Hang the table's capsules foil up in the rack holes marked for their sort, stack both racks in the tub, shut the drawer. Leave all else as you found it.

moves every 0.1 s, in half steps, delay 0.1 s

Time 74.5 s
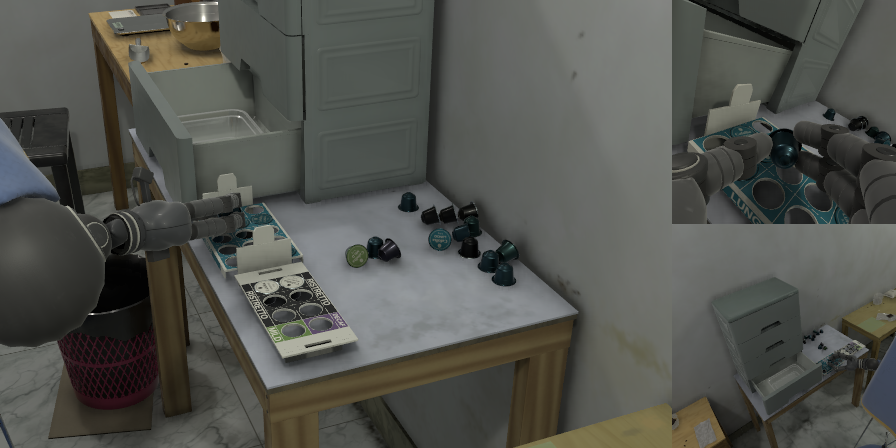C527 R458656566560521577579470447019t500478676i515518677m485521679e440589410

hold
hold
R498506499m500494498
R498514499t500502499m500497499
R496510498t500499500m500501500
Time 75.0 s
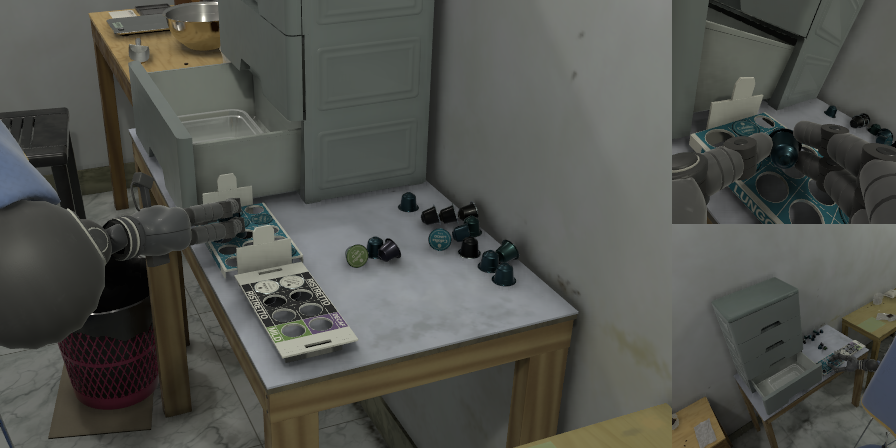C527 R458658566560521577579470447019t500478676i515518677m485521679e440590410

R496502498t500498500i500502500m500502500
R496498498t500497500i500504500m500503500
Rt500496500i500505500m500504500
R497492501t500491500i500511501m500510500
R497484501t500488500i500514501m500512499
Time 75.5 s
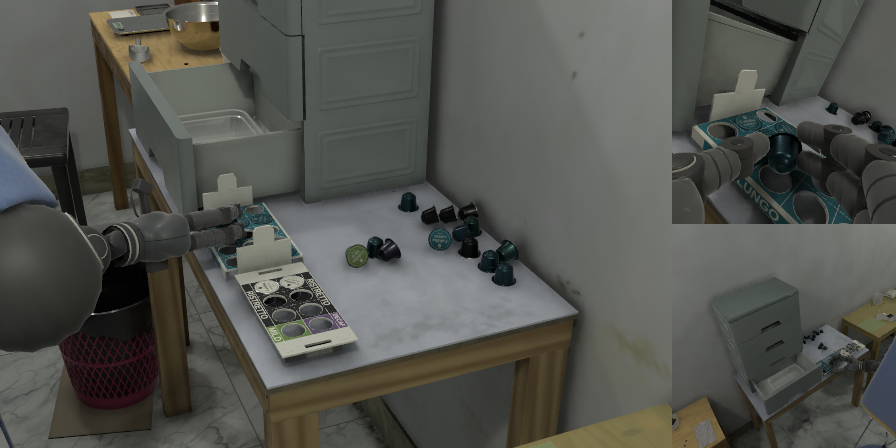C527 R457659566560521577579470447027t500474676i515522677m485525679e439590410

R498476499
R497466501t500495500
R499446502i500503500m500502500e510474487
R499428502498500499500e514464482
R499422502493498495500e514460478
